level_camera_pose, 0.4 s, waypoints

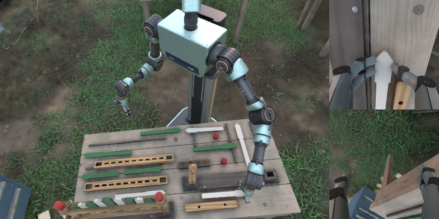R -401 1264 871, -23 97 -6, 76 14 -63, 126, tips 0 -75 146, 12 74 147, -12 74 147. L 334 1282 300, 2 100 1, 7 1 -100, 28, tips 0 22 144, 12 -23 146, -12 -23 145. Base. Camera 1323, -6 82 56, 100 8 0
R400816468477597494576514437126t500500500i500500500m500500500 L584821325502600501507501400028t500500500i500500500m500500500 B500500500

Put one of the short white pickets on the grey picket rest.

L582795337517598514479517404013t500480493i500516495m500516495
